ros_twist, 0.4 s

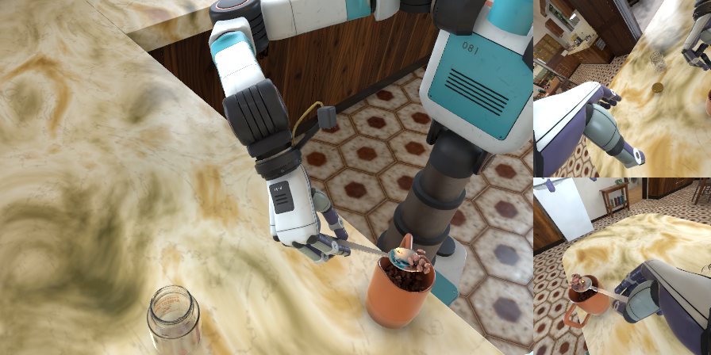R 463 43 131, -56 44 -71, 76 61 -22, 7, tips 15 37 122, 23 61 122, 7 57 122, -8 29 64, -17 31 57. L 525 312 285, 0 0 -100, -87 50 0, 93, tips 15 10 122, 21 -103 119, 4 -105 123, -13 -106 119, -28 -102 98. Camera 811 232 658, -48 -48 -73, -75 66 6

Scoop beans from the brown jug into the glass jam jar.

right_twist: {linear: {x: 0.004, y: -0.005, z: 0.001}, angular: {x: 0.00, y: 0.00, z: -0.01}}
right_gripper: {position: 0.000}
right_thumb: {thumb_x: 0.000, thumb_y: 0.000, thumb_z: 0.000}
right_index: {index_x: 0.000, index_y: 0.000, index_z: 0.000}
right_middle: {middle_x: 0.000, middle_y: 0.000, middle_z: 0.000}
right_ring: {ring_x: 0.000, ring_y: 0.000, ring_z: 0.000}
right_little: {little_x: 0.000, little_y: 0.000, little_z: 0.000}
left_twist: {linear: {x: 0.007, y: -0.005, z: 0.000}, angular: {x: 0.00, y: 0.00, z: -0.01}}
left_gripper: {position: 0.093}
left_thumb: {thumb_x: 0.000, thumb_y: 0.000, thumb_z: 0.000}
left_index: {index_x: 0.000, index_y: 0.000, index_z: 0.000}
left_middle: {middle_x: 0.000, middle_y: 0.000, middle_z: 0.000}
left_ring: {ring_x: 0.000, ring_y: 0.000, ring_z: 0.000}
left_little: {little_x: 0.000, little_y: 0.000, little_z: 0.000}
